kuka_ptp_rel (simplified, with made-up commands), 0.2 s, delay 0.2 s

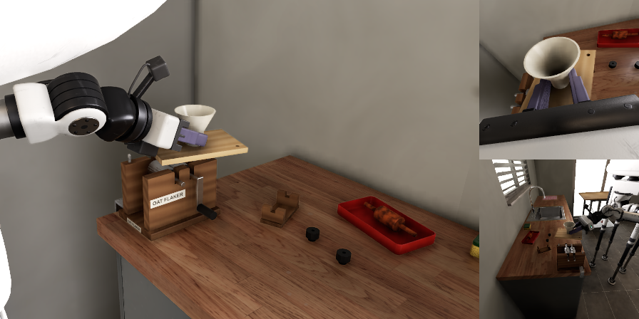R joints -83 91 79 130 119 40 -40, 771 33 1002, 84 -35 -41, -39 -92 -2, 30. Torso joints 547. Base. Camera 102 -248 1261, 89 26 -38, 30 -95 5

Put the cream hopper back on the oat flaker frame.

PTP_REL {A1 0.68, A2 -2.12, A3 1.29, A4 -1.64, A5 4.73, A6 1.99, A7 -2.40}
GRIP(0.0)
SET_torso({t1 1.8})
